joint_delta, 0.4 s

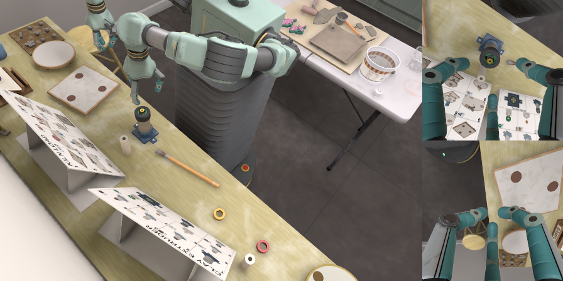R joints 135 75 -125 131 -111 110 -128, 333 -363 194, 0 0 -100, 82 -57 0, 20, tips 0 -18 146, 16 9 147, -16 9 147. L joints 120 5 -104 100 -89 91 -150, 404 -54 236, 0 0 -100, -86 51 0, 79, tips 0 48 147, 41 -23 147, -41 -24 147. Torso joints 367. Base. Camera 807 523 989, -46 -32 -83, -68 73 10

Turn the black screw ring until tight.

R500500500500500500500501t500500500i500499500m501501500 L511502506498509511542501t500500500i501500500m500500500 B500500500
